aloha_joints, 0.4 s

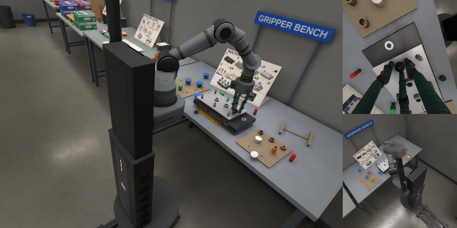R joints -45 77 49 88 -13 51 -151, 531 -116 87, 0 0 -100, -97 -26 0, 37. Torso joints 785. Base. Camera -408 -629 748, 53 61 -59, 79 -60 8
[-0.777, 1.341, 0.847, 1.529, -0.233, 0.896, -2.634, 0.29, 0.785, 0.000, 0.000, 0.000]

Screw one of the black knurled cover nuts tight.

[-0.790, 1.354, 0.847, 1.522, -0.236, 0.901, -2.505, 0.17, 0.784, 0.000, 0.000, 0.000]
